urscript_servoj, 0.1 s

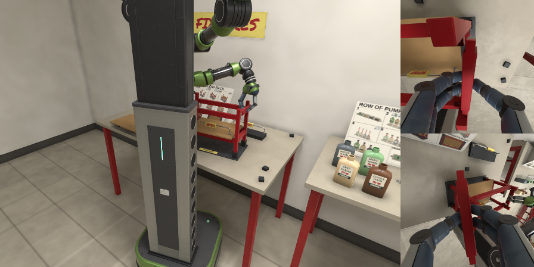R joints -39 61 39 15 -104 145, 551 160 1161, -31 -51 -80, -3 -84 55, 9, tips 0 -15 145, 12 11 147, -12 12 146. L joints -59 28 77 34 -87 140, 299 -291 1020, -19 13 -97, -31 -95 -7, 10, tips 0 14 144, 12 -12 146, -12 -12 147. Torso joints 761. Base. Camera -970 -418 1477, 86 27 -44, 30 -95 1
servoj([-0.6850, 1.0677, 0.6847, 0.2570, -1.8223, 2.5248]) # right
rq_move(236) # right
set_thumb([0.000, -0.015, 0.145]) # right
set_index([0.012, 0.011, 0.147]) # right
set_middle([-0.012, 0.012, 0.146]) # right
servoj([-1.0366, 0.4958, 1.3352, 0.5886, -1.5220, 2.4471]) # left
rq_move(236) # left
set_thumb([0.000, 0.014, 0.144]) # left
set_index([0.012, -0.012, 0.146]) # left
set_middle([-0.012, -0.012, 0.147]) # left
set_torso([0.761])
set_base([0.000, 0.000, 0.0000])

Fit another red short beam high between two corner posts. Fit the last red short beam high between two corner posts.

rq_move(255) # right
set_thumb([0.000, 0.009, 0.133]) # right
set_index([0.012, -0.013, 0.134]) # right
set_middle([-0.012, -0.011, 0.133]) # right
servoj([-1.0420, 0.4832, 1.3569, 0.5927, -1.5396, 2.4421]) # left
rq_move(255) # left
set_thumb([0.000, -0.009, 0.133]) # left
set_index([0.012, 0.010, 0.135]) # left
set_middle([-0.012, 0.013, 0.134]) # left
set_base([0.000, 0.000, 0.0001])
